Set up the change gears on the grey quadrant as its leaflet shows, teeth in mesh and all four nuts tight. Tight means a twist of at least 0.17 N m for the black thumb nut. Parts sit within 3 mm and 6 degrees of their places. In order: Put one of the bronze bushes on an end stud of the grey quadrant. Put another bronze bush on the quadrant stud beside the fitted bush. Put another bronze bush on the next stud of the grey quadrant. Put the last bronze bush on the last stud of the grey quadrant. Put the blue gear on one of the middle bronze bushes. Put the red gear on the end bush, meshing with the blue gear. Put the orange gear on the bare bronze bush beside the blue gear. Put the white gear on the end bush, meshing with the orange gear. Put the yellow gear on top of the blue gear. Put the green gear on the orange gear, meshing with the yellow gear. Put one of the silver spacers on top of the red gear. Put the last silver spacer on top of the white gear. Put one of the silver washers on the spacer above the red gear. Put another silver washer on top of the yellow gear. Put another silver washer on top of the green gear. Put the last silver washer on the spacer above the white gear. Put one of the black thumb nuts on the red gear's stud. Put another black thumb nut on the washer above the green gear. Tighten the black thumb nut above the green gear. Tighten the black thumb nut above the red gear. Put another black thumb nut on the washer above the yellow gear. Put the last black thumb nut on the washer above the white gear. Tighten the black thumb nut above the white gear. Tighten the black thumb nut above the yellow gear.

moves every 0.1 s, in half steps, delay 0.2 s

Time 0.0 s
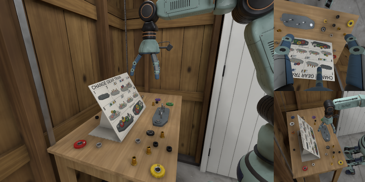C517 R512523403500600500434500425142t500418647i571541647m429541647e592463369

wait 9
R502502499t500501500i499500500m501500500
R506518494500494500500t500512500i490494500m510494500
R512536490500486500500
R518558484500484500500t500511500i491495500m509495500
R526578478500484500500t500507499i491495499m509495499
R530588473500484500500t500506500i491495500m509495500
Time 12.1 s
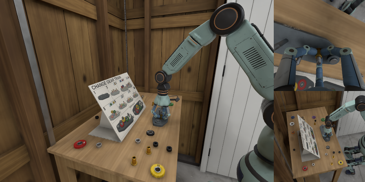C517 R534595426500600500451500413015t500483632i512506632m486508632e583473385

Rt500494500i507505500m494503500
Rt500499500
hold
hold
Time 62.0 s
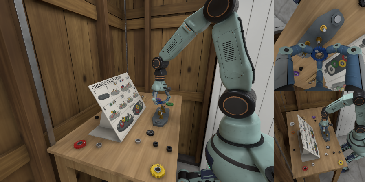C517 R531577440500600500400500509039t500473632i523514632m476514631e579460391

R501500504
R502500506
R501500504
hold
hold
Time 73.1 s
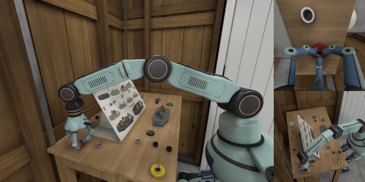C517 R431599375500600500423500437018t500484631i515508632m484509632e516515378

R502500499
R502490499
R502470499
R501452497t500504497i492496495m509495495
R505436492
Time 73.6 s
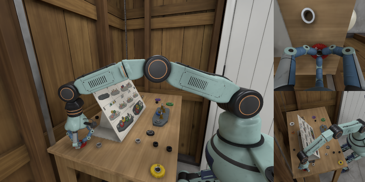C517 R432597375500600500423500437018t500484631i515508632m484509632e516514378

R509426485
R516426470i492497495
R524432456
R533450440
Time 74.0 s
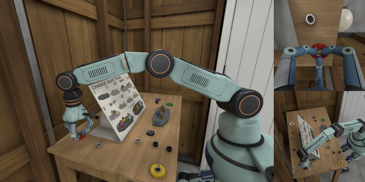C517 R432585373500600500423500437018t500483632i515507632m484509632e518509377

R540468433
R548484431
R553494435
R565498457t500506496i490496493m510494493
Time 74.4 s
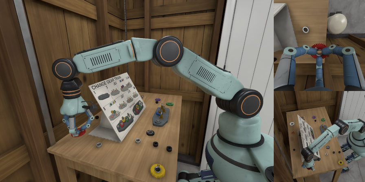C517 R439574361500600500423500437018t500483632i515507632m484509632e525499373

R578500485t500507495i488496492m511494492
R582500516m512493492
R578498535
R570498550
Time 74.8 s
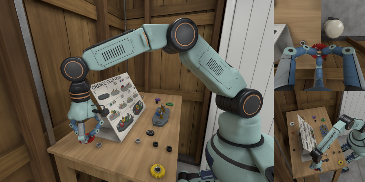C517 R455573352500600500423500437018t500483631i515507632m484509632e538482372

R567500559
R562500562
R559500564
R559500564
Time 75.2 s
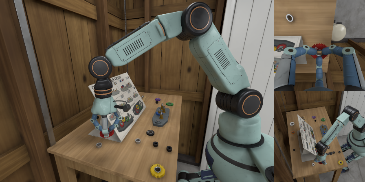C517 R471573363500600500423499437018t500483631i515507632m484509632e550472378

R560498566
R557498566
R557500566
R557500566
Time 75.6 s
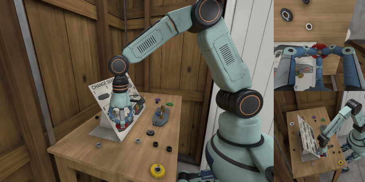C517 R483573377500600499423499437018t500484631i515507632m484509632e560466383

R557500566
R560500566
R558500567
R558500567
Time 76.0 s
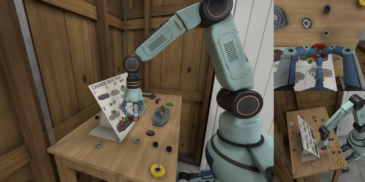C517 R496573392500600499423499437018t500484631i515507632m484509632e570462386

R557500566
R557498566
R557498566
R557500566
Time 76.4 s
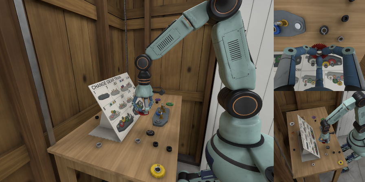C517 R509573406500600499423499437018t500484631i515507632m484509632e578460387

R557502566
R555502562
R549502557t500507496m512492490
R536504544
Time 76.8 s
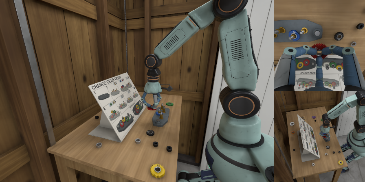C517 R522573420500600499423499437018t500484631i515507632m484509632e583459386

R524506530
R514504515
R505502504
hold
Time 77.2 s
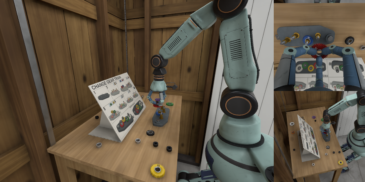C517 R528574428500600499423499437018t500483631i515507632m484509632e583458386

hold
hold
R513508494501498502500
R525518491501494502500
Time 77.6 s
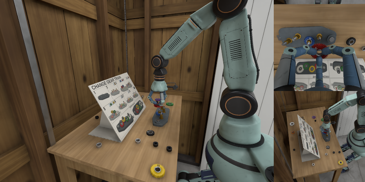C517 R529574429500600500423500437018t500483631i515507632m484509632e583458386

R525536491498494501500
R516552495498494501500
R506548498
R502532499
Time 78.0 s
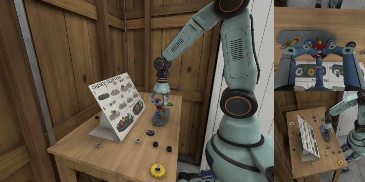C517 R533579427499600499425499434018t500483632i515507632m484509632e584458386

R502520499
R502516499i488497493
R500514500
R500514500
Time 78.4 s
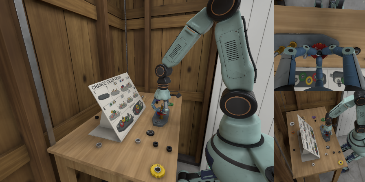C517 R534587427499600499426499433018t500483632i515507632m484509632e579460389

R500514500
R500514500
R500514500
R500514500
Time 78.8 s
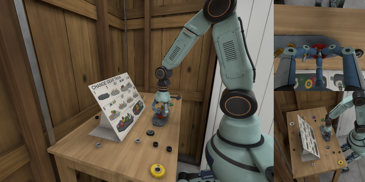C517 R534590427499600499426499433018t500483632i515507632m484509632e577461391

R500512500
R500510500
R500506500
hold
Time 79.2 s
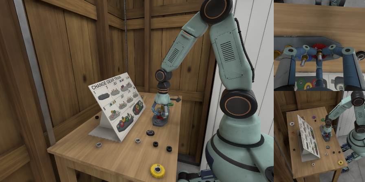C517 R534593427499600499426499433018t500483632i515507632m484509632e575462392

R500502500
hold
Rt500505497i490498494m509493493
Rt500502499i497499498m503498498
Rt500499500i501500500m499500500
Rt500497500i503501500m497502500
hold
Rt500497500
R500500500
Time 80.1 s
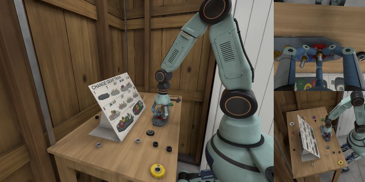C517 R534594427499600499426499433020t500482631i516508631m483509631e575462393

R500498500i502501501
R500494500
R500482500t500499501
R498468501i501501500
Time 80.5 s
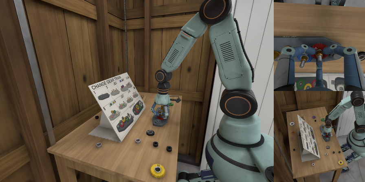C517 R534593427499600499426499433025t500480631i518509632m481510632e575461392

R491448504500492500500t500499501i500501500m500500501
R478438507502482499500
R458454516502478499500
R440478525500478500500
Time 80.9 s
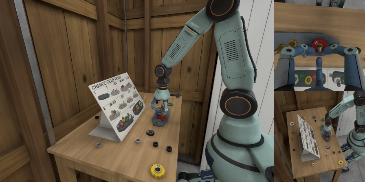C517 R532583428499600500430499429027t500479632i518510632m481510632e581459388

R444496524499478498500
R459502517502478499500
R478502507
R494500502500496500500
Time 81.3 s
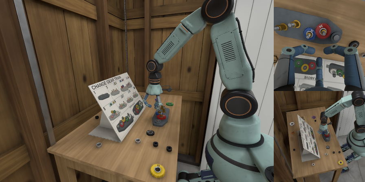C517 R521580432500600500443500418026t500479632i518510632m481510633e574462392

hold
R500500500
hold
R500502500
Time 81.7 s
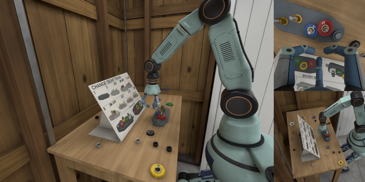C517 R520580432500600500444500417026t500479632i518510632m481510633e574462392

Re497494502
Re493490504
Re490486507
Re488484508
Re485482510
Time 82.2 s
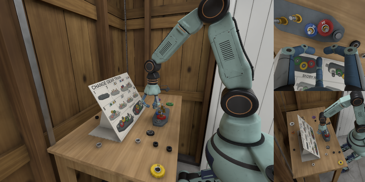C517 R520580432500600500444500417026t500479632i518510632m481510633e572460393

Re483478511
Re483476514
R500502500e478476514
Re477474515
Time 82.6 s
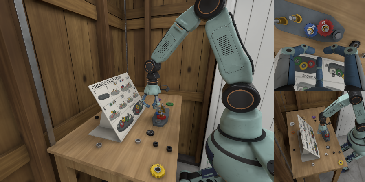C517 R520580432500600500444500417026t500479632i518510632m481510633e569456396

Re475474516
Re475474516
Re475474516
Re473474517
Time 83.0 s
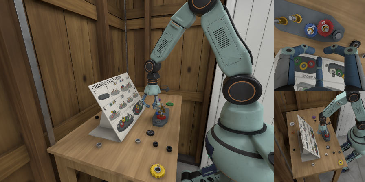C517 R520581432501600500444500417026t500479632i518510632m481510633e564450400

Re470474520
Re469474522
Re468474523
Re466474525
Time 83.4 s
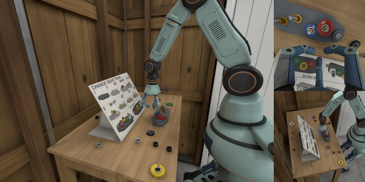C517 R520581432500600500444500417026t500479632i518510632m481510633e559446403

Re464474526
Re464476526
Re469480522
R500498500e476484518
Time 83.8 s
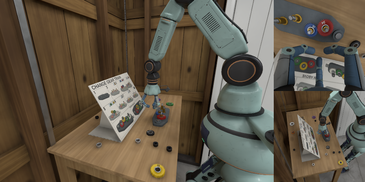C517 R520581432500600500444500417026t500479632i518510632m481510633e552441408

Re481488515
Re486490511
hold
R500498500
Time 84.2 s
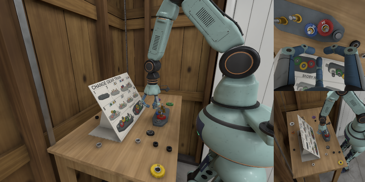C517 R520580432500600500444500417026t500479632i518510632m481510633e546437412

hold
hold
hold
hold
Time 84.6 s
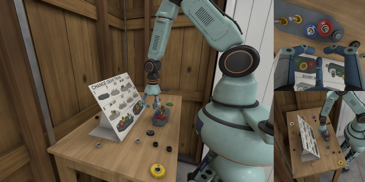C517 R520580432500600500444500417026t500479632i518510632m481510633e545437413

R498500501
B500499500
B500497500
B501493500
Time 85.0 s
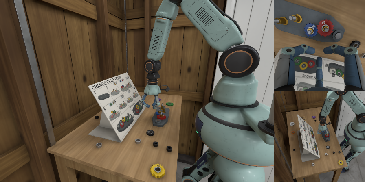C517 R520581432500600500444500417026t500479632i518510632m481510633e545437413

B502488500
B502483500
B502479500
B503476500
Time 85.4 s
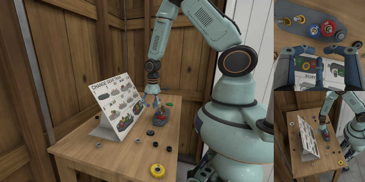C517 R521580437500600500444500417026t500479632i518510632m481510633e546437418

B503473500
B504470500
B504468500
B504465500
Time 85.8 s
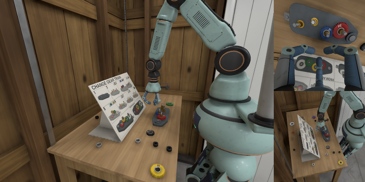C517 R524580448500600500444500417026t500479632i518510632m481510633e549437429

B504464500
B505463500
B505462500
B504462500
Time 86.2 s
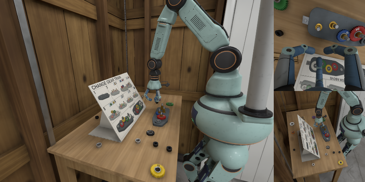C517 R527580464500600500444500417026t500479632i518510632m481510633e552437444

B504462500
B504463500
B504465500
B504467500
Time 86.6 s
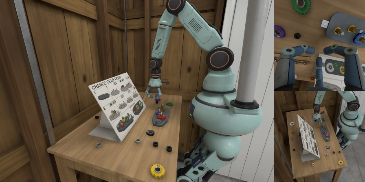C517 R531580480500600500444500417026t500479632i518510632m481510633e556437460

B504470500
B504473500
B503476500
B502480500
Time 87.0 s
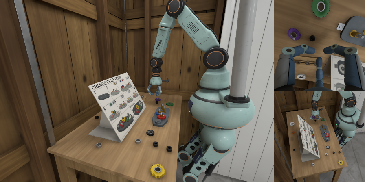C517 R534580492500600500444500417026t500479632i518510632m481510633e559437471

B502484500
B502488500
B501492500
hold
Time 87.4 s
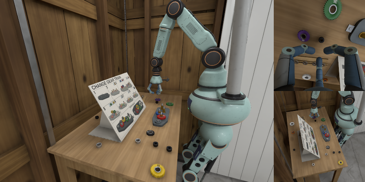C517 R535580500500600500444500417026t500479632i518510632m481510633e561437481

hold
hold
hold
hold
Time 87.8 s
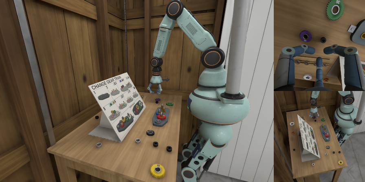C517 R536580501500600500444500417026t500479632i518510632m481510633e561437481

R481500503500484500500t500496500i503502500m497502500
R458500506500468500500t500492500i507504500m493504500
R434502509500460500500
R413502513500460500500
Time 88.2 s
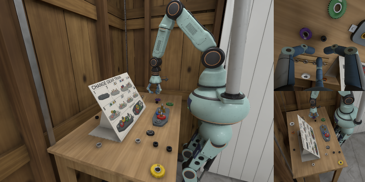C517 R531580501500600500454500411032t500475632i521512632m479512633e559438481

R403502516500462500500
R397502514500460500500
R397502514499460503500
R394502514499462503500
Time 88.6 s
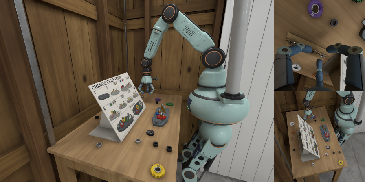C517 R511581505501600500483500401042t500471632i525514632m474514633e551444481

R395500511501462502500
R395502507501460502500
R394502502498460501500
R396502494498462501500
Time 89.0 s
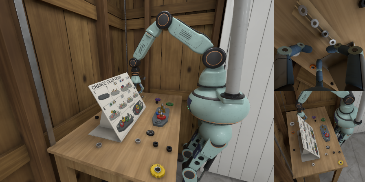C517 R489581507501600500512500401042t500471632i525514632m474514633e542455481

R401502481501462502500
R405502464501460502500
R416506447499462503500
R432514439499462503500
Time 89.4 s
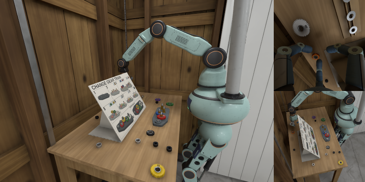C517 R467582503501600500541499409042t500471632i525514632m474514633e532468478

R457524452499462503500
R477528472501464502500
R491520489501476502500
hold
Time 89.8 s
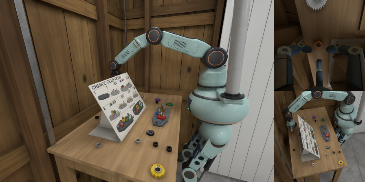C517 R457585494501600500562499422042t500471632i525514632m474514633e527475474

hold
hold
hold
R501520502
R504540502
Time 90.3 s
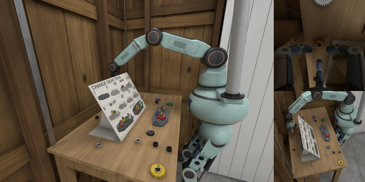C517 R456587493500600500568500426042t500471632i525514632m474514633e526477473

R505554504
R502554503
R501546502
R500530500
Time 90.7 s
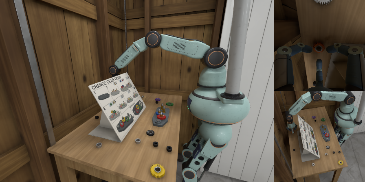C517 R457596494500600500568500426042t500471632i525514632m474514633e525484474

R500512500
hold
R500502500
R500502500
